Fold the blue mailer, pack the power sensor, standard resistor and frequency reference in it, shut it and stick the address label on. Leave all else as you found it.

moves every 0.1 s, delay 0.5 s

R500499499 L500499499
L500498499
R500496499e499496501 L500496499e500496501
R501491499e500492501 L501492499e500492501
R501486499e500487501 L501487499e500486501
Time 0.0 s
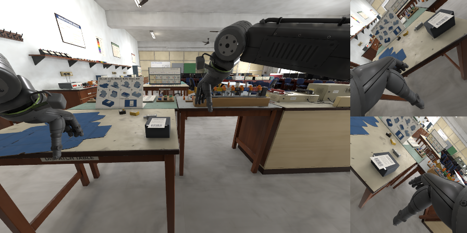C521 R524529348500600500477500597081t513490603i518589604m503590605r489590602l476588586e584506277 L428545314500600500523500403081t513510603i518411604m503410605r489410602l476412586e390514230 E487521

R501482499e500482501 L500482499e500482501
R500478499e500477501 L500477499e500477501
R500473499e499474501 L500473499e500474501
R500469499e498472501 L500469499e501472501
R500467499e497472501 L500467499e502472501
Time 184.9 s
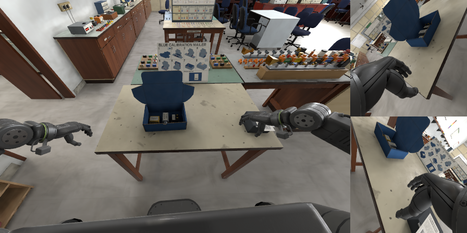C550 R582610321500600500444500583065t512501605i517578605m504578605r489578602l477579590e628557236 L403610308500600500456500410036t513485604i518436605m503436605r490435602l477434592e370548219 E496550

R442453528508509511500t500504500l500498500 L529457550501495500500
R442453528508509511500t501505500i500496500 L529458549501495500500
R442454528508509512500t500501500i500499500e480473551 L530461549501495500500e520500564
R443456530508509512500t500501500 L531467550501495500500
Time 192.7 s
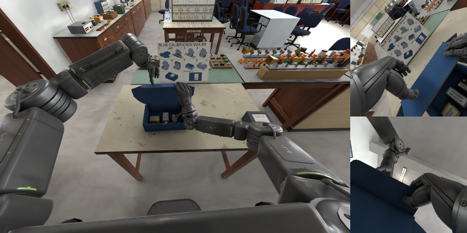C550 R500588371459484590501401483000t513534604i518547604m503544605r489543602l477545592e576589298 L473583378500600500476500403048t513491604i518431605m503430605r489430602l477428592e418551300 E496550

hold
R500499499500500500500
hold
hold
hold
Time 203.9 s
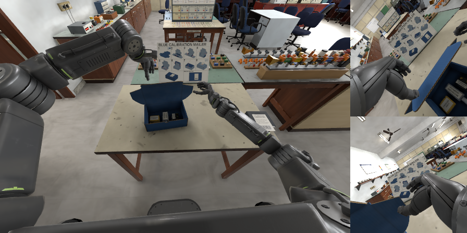C550 R532601385413518545542479588048t512510605i518570606m503570605r489570602l477572592e594598279 L470573373500600500486500401048t512491604i518430605m503430605r489430602l477428592e412540296 E496550

R473471467520508477500e503499496
R467474473521507477500
R461476478521505477500
R457477482521504477500
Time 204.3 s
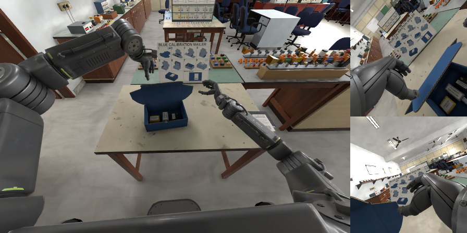C550 R536595378418525551540460583048t512509605i518570606m503570605r489570602l477572592e599598273 L470573373500600500486500401048t512491604i518430605m503430605r489430602l477428592e412540296 E496550

R455478484522503476500
R454479485522502477500e479503522
R454479485522502477500e479500523
R455479486521502477500
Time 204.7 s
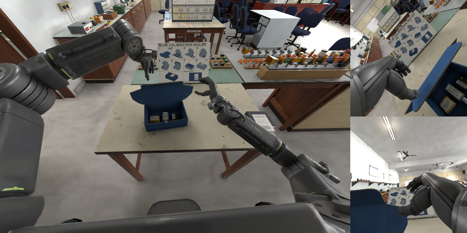C550 R529587369430532564534435568048t512509605i518570606m503570605r489570602l477572592e601598270 L470573373500600500486500401048t512491604i518430605m503430605r489430602l477428592e413540297 E496550

R467484489516502483500
R482491493
R494497496503500497500
hold
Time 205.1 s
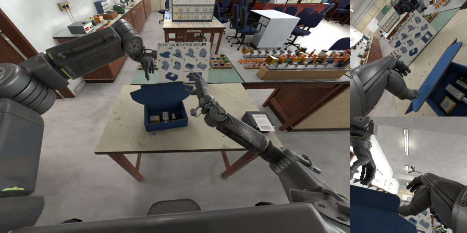C550 R512579363444531577512411545048t512509605i518570606m503570605r489570602l477572592e595600275 L470573373500600500486500401048t512491604i518430605m503430605r489430602l477428592e413540296 E496550

hold
hold
hold
hold
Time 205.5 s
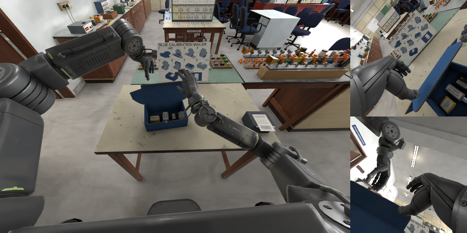C550 R502574360451527583496404529048t512509605i518570606m503570605r489570602l477572592e590600281 L470573373500600500486500401048t512491604i518430605m503430605r489430602l477428592e413540296 E496550

R500499499 L499499499
hold
hold
L499500498
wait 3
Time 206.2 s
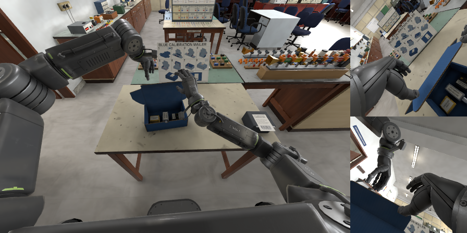C550 R502574360451527583495404529048t512509605i518570606m503570605r489570602l477572592e590600282 L469573373500600500486500401048t512491604i518430605m503430605r489430602l477428592e413540296 E496550

R499505506t500504500i500496500m500496501r500495500l500497500 L500499499
R498511513499500500500i500495500
R497516519498500499500t500505500i500495500m500495500r500495500l500497499
R496517520t500505500i500495500m500494500r500494500l500497499
R496517520498500500500i500494500m500494500r500495500l500497500e487504505
R497516519498500500500t500504500i500494500m500495500r500494500l500494500
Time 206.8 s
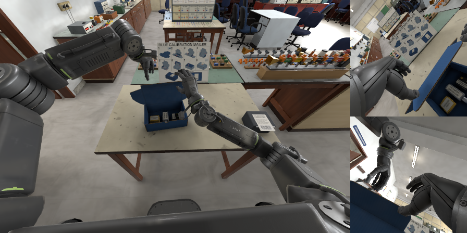C550 R502574360451527583495404529048t512509605i518570606m503570605r489570602l477572592e590599282 L469573373500600500486500401048t512491604i518430605m503430605r489430602l477428592e412540296 E496550

R498511513t500505500i500494500m500494500r500494500l500494500
Rt500505500i500494500m500494500r500494500
Rt500505500i500494500m500494500r500494500l500495500
Rt500505500i500494500m500494500r500494500l500495500
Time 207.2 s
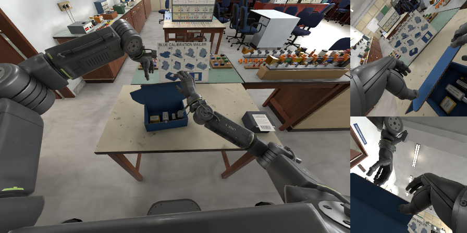C550 R501579366451529582494405530038t512514605i518564606m503564605r489564602l477567592e586601282 L469573373500600500486500401048t512491604i518430605m503430605r489430602l477428592e413540296 E496550

Rt500505500i500494500m500494500r500494500l500495500
Rt500505500i500494500m500494500r500494500l500495500
R500500499t500506500i500494500m500494500r500494500l500495500
Rt500506500i500494500m500494500r500494500l500495500
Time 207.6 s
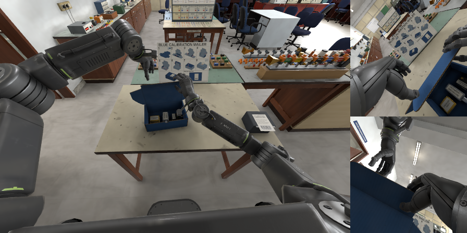C550 R500583371451530582495405532025t513519605i518557606m503557606r489556602l477561592e583602283 L469573373500600500486500401048t512491604i518430605m503430605r489430602l477428592e413540296 E496550

Rt500506500i500493500m500494500r500495499l500495500
R500499498501500500500t500506499m500495499l500495500
R501501497506500501500t500506498i499495498m500498499r500495500l500492500
R501504496512500502500t502517494i499492496m500498498l500491500
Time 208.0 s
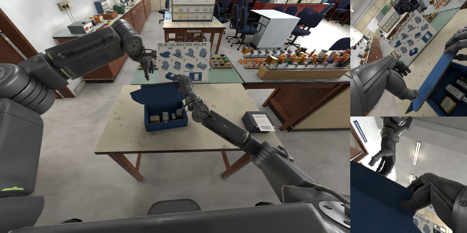C550 R500583371451530582494405532013t513525605i518550606m503550606r489549603l477556592e583602284 L469573373500600500486500401048t512491604i518430605m503430605r489430602l477428592e413540296 E496550

R501507495517500503500t503526488i499490495m500496497
R501508495518500503500t503528487i499490494
R501508494519500503500i499491495
R500508494519499503500t503525489r501497498 L501500498
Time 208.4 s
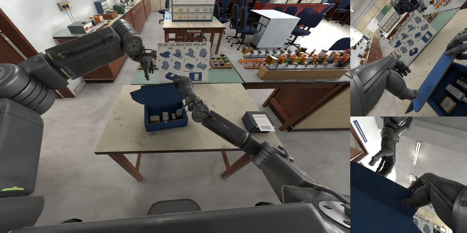C550 R500583371451530582495405532004t513529605i518546607m503544606r489543602l477550592e583602283 L469573373500600500486500401048t512491604i518430605m503430605r489430602l477428592e413540296 E496550

R500510494516499503500t503523490r501496498l501498499 L503507497
R499512495512499502500t502522490 L506515496
R499514497509500502500r501495498 L508521495
R499516499507500502500 L509523495
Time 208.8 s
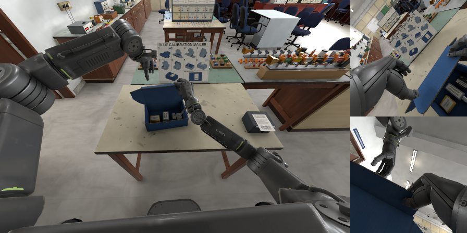C550 R501585370451516586497401517000t513530605i518542605m503541604r489540603l476541592e580607280 L469573373500600500486500401048t512491604i518430605m503430605r489430602l477428592e413540296 E496550

R499517501506500501500t502521491m501495497l502497499 L507524496
R499516502505500501500 L505523498
R499512502 L503523501
L501520502
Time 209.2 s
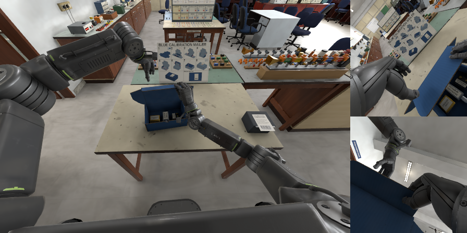C550 R501588369450498587500400497000t513532604i518543605m503542604r489540603l476542592e578606282 L470576373500600500486500401048t512491604i518430605m503430605r489430602l477428592e412541297 E496550

Ri499492496r503493496l500498499 L500514502
hold
hold
hold
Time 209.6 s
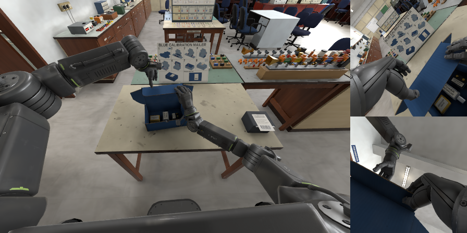C550 R501592369451489586501401488000t512532604i518542605m503542604r488542604l477542592e576606284 L473584372500600500486500401048t512491604i518430605m503430605r489430602l477428592e413545298 E496550

hold
R500500499500500500500t503522490i499493497r501493496
hold
hold
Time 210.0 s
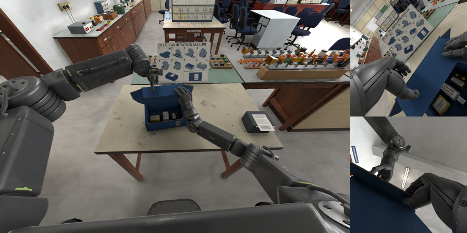C550 R501594369451488586501401487000t512531604i518542604m503542604r489542603l476541592e575606284 L473589372500600500486500401048t512491604i518430605m503430605r489430602l477428592e413548298 E496550

R500500500
Rt503520492i500494498r501494497
Rt501509497i500497499m500498499r500497499l500499500 L500504499
Rt500499500i500500499m500501500r500501500l500501500 L501509500500499500500
Rt500499500i500501500 L501510500
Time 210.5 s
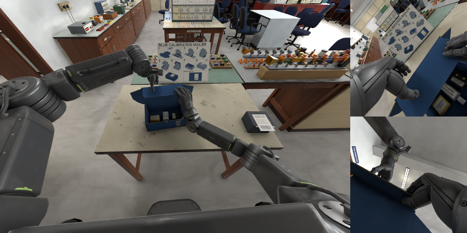C550 R501593369451488586501401486000t512531604i517542604m503542604r490542603l476541592e575606284 L473589372500600500486500401048t512491604i518430605m503430605r489430602l477428592e413548298 E496550

Rt500498500i500502500m500502500r500502500l499502500
Ri500503500m500503500r500502500l500502500
Rt500497499i500504500m500504500r500504500l500504500 Lt501499500
Rt500491500i500511501m500511501r501511500l500515500 L500502499t502498500
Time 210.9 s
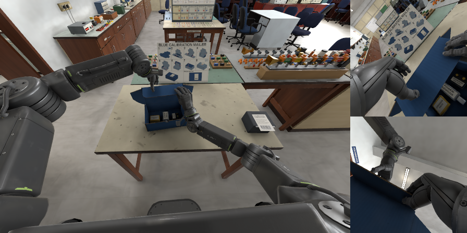C550 R501593369451488586501401486000t512531604i518542605m503542604r489542603l476541592e575606284 L473590372500600500486500401048t512491604i518430605m503430605r489430602l477428592e413548298 E496550

Rt500486500i500517501m500513501r500515500l500519500 Lt502497500
R504502492499499500500t500483500i500520500m500516501r500517500l500521500
R510506481497499500500i500516500m500515501r500517499 Lt502495501
R516508473496499501500m500512501l501508500
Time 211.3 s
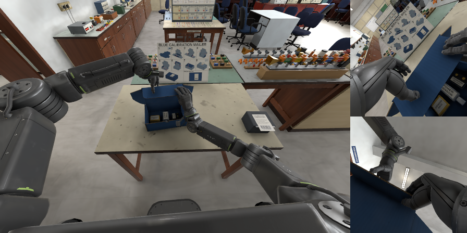C550 R501594369451488586501401487004t512528604i517545604m503545604r489544603l476543592e575606284 L474592372500600500487500401050t512493604i518430605m503430605r489430602l477428592e414549298 E496550

R519506471495499502500l501505500 Lt502494501
R523503480491497505500l500504500 L499505503501501500500t502494500
R526499492485494509500 L498510508501502500500t502494500
R529496503479492513500l500501500 L499514514501508500500t502493500
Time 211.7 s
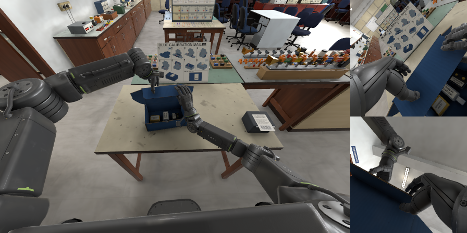C550 R502594368450489586501401488035t512514604i517563605m503560605r489561603l476564592e576606284 L474592372500600499487500401051t512494604i518430605m503430605r489430602l477428592e414549298 E496550

R531494509475491516500 L501515516500516500500
R532494511474491517500 L503515517500523500500
R532493512474491517500 L503514515501527500500t502493499
R532493513473491517500 L503513514501527499500
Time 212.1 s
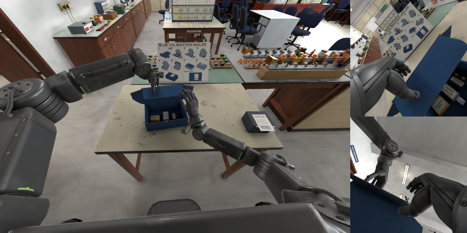C550 R508596360449494586505400496048t512509604i518569605m503569606r490570602l477571592e584608277 L473592373500600500486500401050t512493605i518430605m503430605r489430602l477428592e414549298 E496550

R532494514473491518500 L503511512502525499500
R529497518472491518500 L501504503501508499500t500496500
R525501525471491518500e508492500 L498496491501487500500e492491497
R519506533469490519500e496499507 L495488482501470500500t499497500
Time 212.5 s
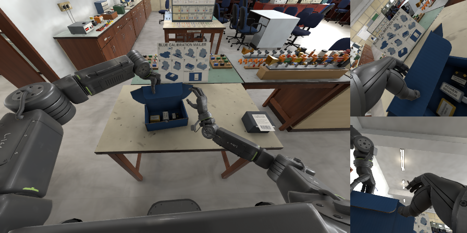C550 R519595362440508579522406526048t512509604i518569605m503569606r490570602l477572592e593604273 L474597378500600499467499405049t513492605i518430605m503430605r489430602l477428592e416553299 E496550

R515512540468489519500e488499516 L494483478501463500500t498498500
R511516546467488520500e486490529 L494476480501470500500t498499500
R509518549467489520500 L494470483500482500500t497500500i500502500
R507514539474492516500 L490467488
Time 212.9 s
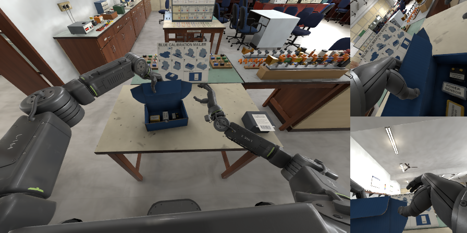C550 R529594368428519567535426558048t512509604i518569605m503569606r490570602l477572592e601598270 L475599381500600499449499414046t515489604i518430605m503430605r489430602l477428592e420556300 E496550

R505507523 L482467491t498501500i500502500
L467474491500500500500t499502500i500501500
R500499500499500500500 L452483488t500502500
L442492487501499498500t501502500
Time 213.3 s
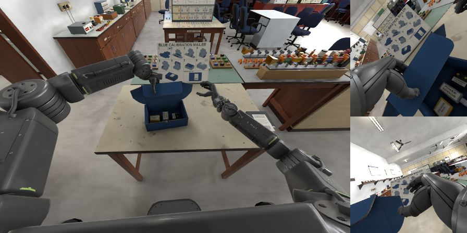C550 R534599381415523548538463585048t512509604i517569605m503569606r490570602l477572592e599597274 L473593375500600500483500401046t514488604i518429605m503430605r489430602l477428592e415550298 E496550

L439497488502497495500e459505471
L444502489505494488500e457510465
L452504490508491480500
L459508489511488473500
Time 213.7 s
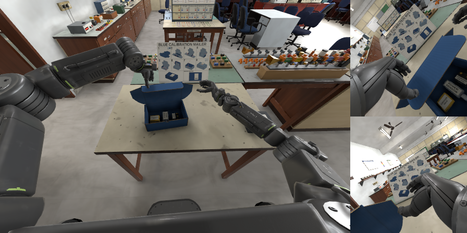C550 R535602389410520539536484592048t512509604i517569605m503569606r490570602l477572592e597591282 L466583371500600500487500401046t512489604i518431605m503430605r489430602l477428592e409545295 E496550

L464510490513485468500
L467512490514484466500
L469515491515483465500
L472516491515483465500
